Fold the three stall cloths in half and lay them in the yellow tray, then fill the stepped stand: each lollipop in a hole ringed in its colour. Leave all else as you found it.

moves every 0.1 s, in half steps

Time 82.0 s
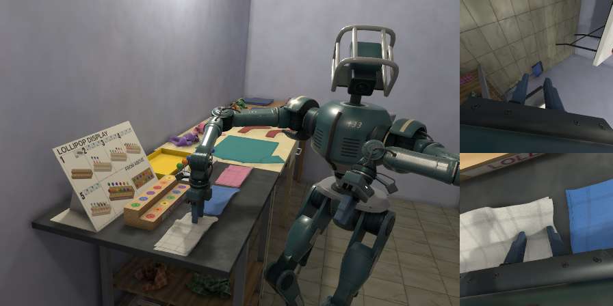C519 R478660537500600500530500595040e493584608 L580619473459582461441443443028e669576459

R501476498
R501484498
hold
hold
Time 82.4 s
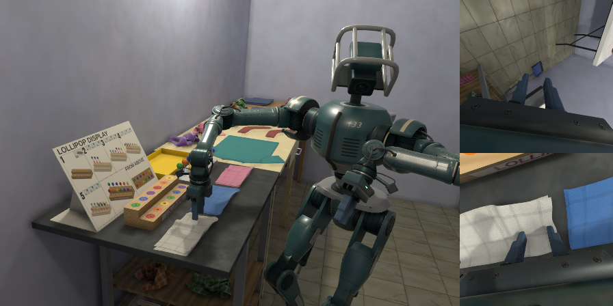C519 R478657537500600500530500596040e493583608 L580619473458582461441443443028e669576459

R501502510495498502504
R505506516491498504505
R506512519492500502500
R504514514495500502500
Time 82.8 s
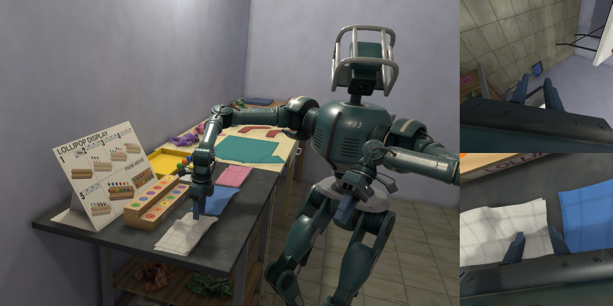C519 R479659540498600495529506596045e493583614 L580619473458582461441443443028e669576459

R503510506
hold
R500500500
hold
R500500500498500499500
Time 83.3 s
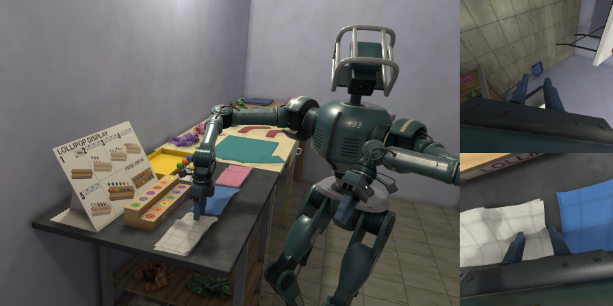C519 R479660541498600494529506596045e493584615 L580619473458582461441443443028e669576459

hold
R499502502
R501508503
R501512503
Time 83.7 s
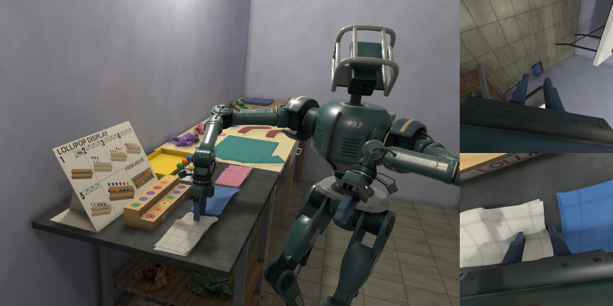C519 R479661541498600493529507596045e493584616 L580619473458582461441443443028e669576459

R501512503
R500508500
R500510500
R500508500
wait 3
